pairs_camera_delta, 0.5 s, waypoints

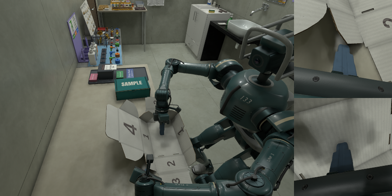R 80 185 881, 2 95 30, 15 29 -94, 0. L -2 318 699, 2 17 99, 92 39 -8, 0. Base. Camera 1525, 2 -76 -65

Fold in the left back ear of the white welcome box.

R: position x=+0 y=+5 z=+6 rotation rx=+0.5 ry=+0.4 rz=-0.2 | L: position x=+40 y=-42 z=+15 rotation rx=+1.3 ry=-9.5 rz=-0.4 | base forward=+0 left=+0 turn_left=+0.0
